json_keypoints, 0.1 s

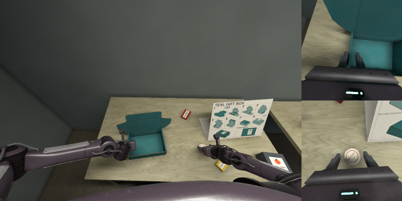R 349 -406 50, 49 2 -87, 2 -100 0, 73. L 404 103 122, 47 1 -88, 2 -100 0, 24. Base. Camera 130 -10 861, 64 -7 -77, -11 -99 0
{"right": {"points": [289.4, -407.6, 154.6, 347.7, -359.5, 50.5, 349.9, -452.1, 50.1]}, "left": {"points": [348.6, 101.8, 227.8, 405.0, 81.0, 121.7, 404.0, 124.8, 121.6]}, "base": [0.0, 0.0, 0.000]}

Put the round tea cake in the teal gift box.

{"right": {"points": [288.4, -408.5, 133.9, 346.7, -360.5, 29.8, 348.9, -453.1, 29.5]}, "left": {"points": [348.6, 102.0, 227.5, 405.0, 81.0, 121.5, 404.0, 124.8, 121.3]}}
